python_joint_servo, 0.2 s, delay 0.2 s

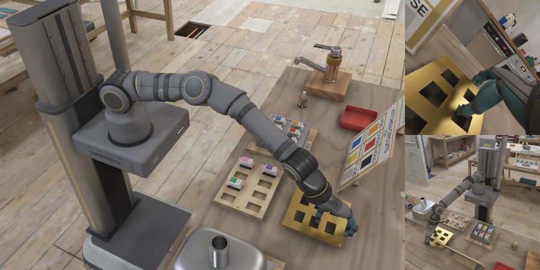R joints -10 71 -37 49 57 34 -31, 716 -42 26, 2 0 -100, 100 -1 2, 58, tips 13 4 105, 18 74 105, 3 74 105. Torso joints 473. Base. Camera 671 -627 787, -36 66 -66, 89 45 -4
arm.servo_j([-0.176, 1.235, -0.647, 0.852, 0.998, 0.600, -0.541])
arm.gripper.move(0.058)
arm.move_thumb(0.013, 0.004, 0.105)
arm.move_index(0.018, 0.074, 0.105)
arm.move_middle(0.003, 0.074, 0.105)
torso.move(0.473)
base.move(0.000, 0.000, 0.000)

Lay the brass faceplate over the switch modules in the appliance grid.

arm.servo_j([-0.183, 1.199, -0.663, 0.858, 0.979, 0.631, -0.522])
arm.gripper.move(0.042)
arm.move_thumb(0.014, 0.031, 0.101)
arm.move_index(0.017, 0.057, 0.104)
arm.move_middle(0.003, 0.064, 0.103)
